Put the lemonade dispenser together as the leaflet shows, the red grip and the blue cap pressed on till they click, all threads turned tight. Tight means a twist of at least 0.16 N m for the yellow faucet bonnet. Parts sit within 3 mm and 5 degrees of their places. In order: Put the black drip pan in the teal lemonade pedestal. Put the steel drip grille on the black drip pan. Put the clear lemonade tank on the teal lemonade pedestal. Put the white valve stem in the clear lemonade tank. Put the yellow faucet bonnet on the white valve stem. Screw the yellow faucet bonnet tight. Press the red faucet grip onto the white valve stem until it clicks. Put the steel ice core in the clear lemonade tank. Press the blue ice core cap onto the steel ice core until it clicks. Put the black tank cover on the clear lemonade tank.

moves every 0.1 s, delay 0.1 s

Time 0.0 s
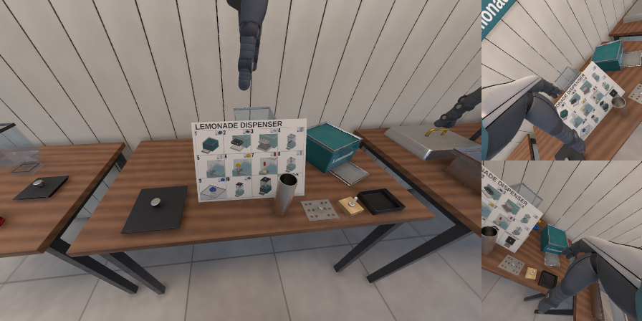C540 R597537305500600500512500599096t515488623i521606624m504606625e634530235 L505516321500600500489500401096t515512623i521394624m504394625e433492288 E506540

hold
Rt500499499i500502499
Rt500492497i500509496m500505498
Rt498485492i500516491m500514492
Rt499480487i500521485m500520486
Rt499483487i500518486m500514489
Rt501490491m500511491
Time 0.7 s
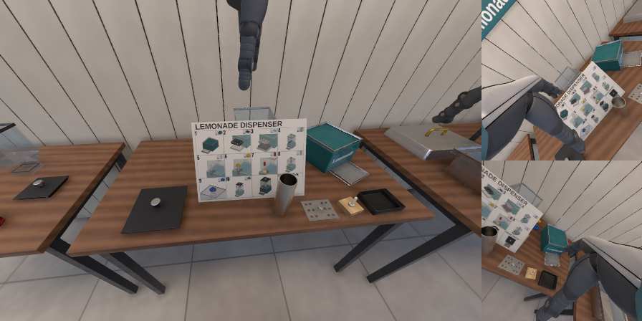C540 R597537305500600500512500599096t514474616i521619618m504619618e634530235 L505516321500600500489500401096t515512623i521394624m504394625e433492288 E506540

Rt501495494i500505494
Ri500502498m500504497
Rt500501500i500499501m500499500
R502496509500503500500t500504505i500495505m500494505 L492502504501501500500
R504491522500507500500i500494505 L479505510504502499500
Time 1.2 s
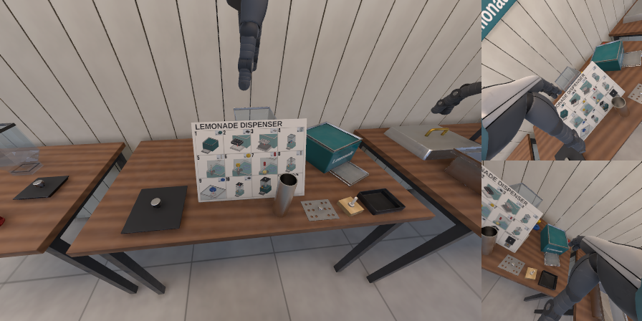C540 R597537305500600500512500599096t515464606i521630607m504630609e634530235 L505516321500600500489500401096t515512623i521394624m504394625e433492288 E506540

R509489537500512500500t500504504i500494504m500495504 L465508517506503499500
R516492547501516500500t500504503i500497502 L456510521508504499500
R523500549501518499500t500505502i500495503m500498501 L452511522509505499500
R527509546501519499500t501500500i500500501m500500501 L451512522509505498500e447525491
R526521537501520499500t500501501i500498501m500498501 L450512523508505498500e450526487
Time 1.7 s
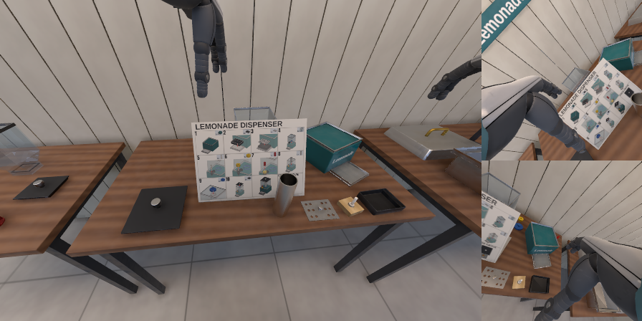C540 R604534324500600500533500594096t515471613i521622614m504623614e628526249 L487520330502599512482512402096t515512623i521394624m504394625e413500288 E506540

R524533527502520499500t500508505i500493503m500495502 L450512523509505498500
R521544517502520499500t500500499i500499500m500499500e502513502 L451512523509505498500
R519551509501520499500t500498498i500503498m500502499e504515498 L451512523509505498500
R518554505501520499500e504517498 L450512523508505498500
R517556504501519499500i500503499 L450512523508504498500
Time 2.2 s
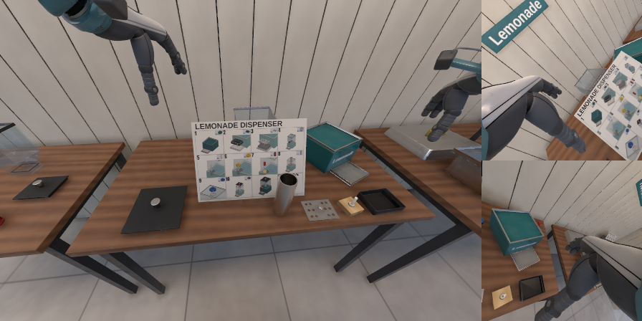C540 R616552336501600501565499576096t515472613i521619615m504621615e627531254 L461526343508596527474528408096t515512623i521394624m504394625e389516280 E506540

R517556504501519499500 L451512523509504497500
R517555504500520499500 L452512523509505497500
R517555505500520499500 L457510520507504498500
R517555505501520499500e494517511 L466508515506503498500
R517555504501519499500e492517513 L479505510
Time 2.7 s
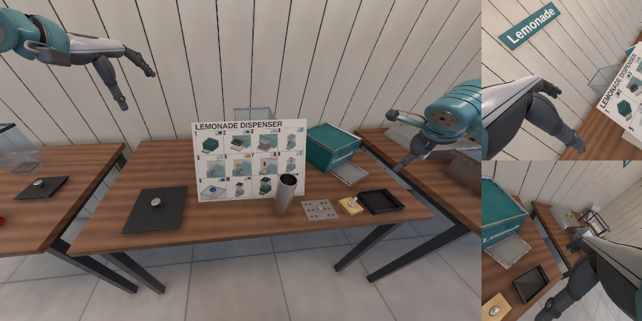C540 R625581339503600501588497548096t515471613i521622614m504623615e626542257 L436533355515591540468543415096t515512623i521394624m504394625e376531268 E506540

R517554504501519499500e490519514
R514549504500517499500e488519515 L499500501501500500500
R511542503500513500500e489517513
R506533502501508500500
R503527500
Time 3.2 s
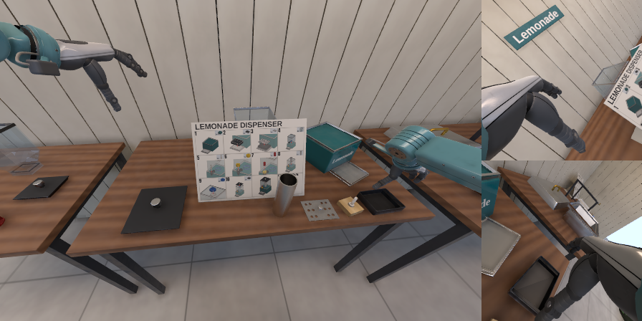C540 R633608341504600500598496519096t515471613i521622614m504623615e621551264 L431534358517589543468546417096t515512623i521394624m504394625e374533265 E506540

R501518500500501499500
hold
R500501500500500500500
hold
hold
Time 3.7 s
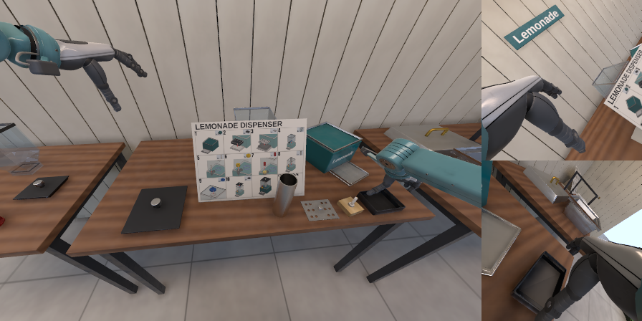C540 R634616341505600501599495515096t515471613i521622614m504623615e619554266 L431534358517589543468546417096t515512623i521394624m504394625e374533265 E506540

R500502500
R501511499
R501520499
R501524499
R500523499
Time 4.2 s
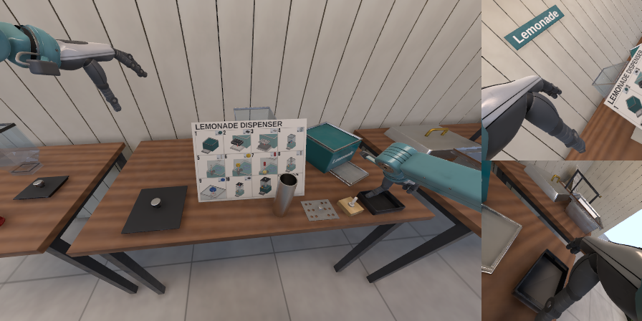C540 R634620341505600501599495515096t515471613i521622614m504623615e619556266 L431534358517589543468546417096t515512623i521394624m504394625e374533265 E506540

R500520500
R500516500
R500509500
R500503500
hold
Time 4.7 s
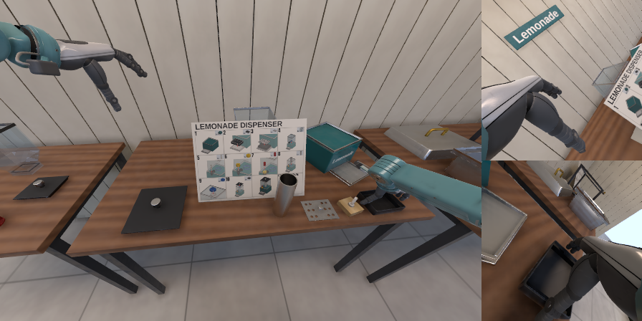C540 R635629340505600501599495515096t515471613i521622614m504623615e617561267 L431534358517589543468546417096t515512623i521394624m504394625e374533265 E506540

hold
Rt500502502i500494505m500495504
hold
Ri500492505m500495504
Rt500502501i500491505m500495503
Rt500503501i500492504m500495503
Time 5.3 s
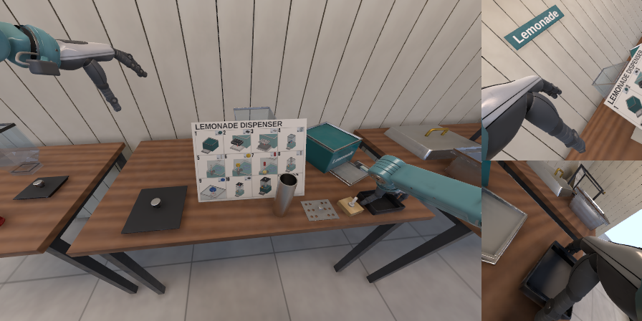C540 R635630341505600501599495515096t515474615i521615619m504617619e617561267 L431534358517589543468546417096t515512623i521394624m504394625e374533265 E506540

Rt500503502i500498500m500495503
Rt500500501m500495503
Rt500498499m500495503
Ri500502499m500495502
Rt500504502i500501500m500500499
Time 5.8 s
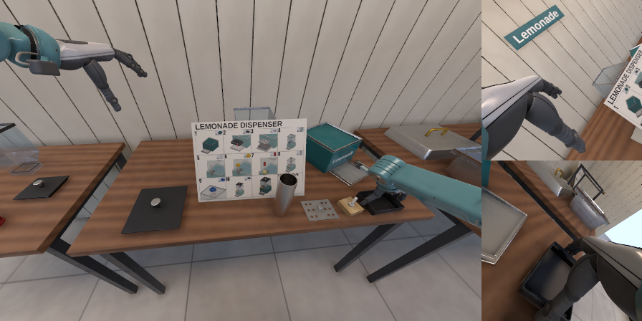C540 R635629341505600501599495515096t515474615i521612620m504610623e617561267 L431534358517589543468546417096t515512623i521394624m504394625e374533265 E506540

Rt500509504i500499501m500500499
Rt500512505i500495502m500499500
R500495500i500494502m500495501
R500485500i500493502m500493502
R500478493t499506502m500492502e510486492
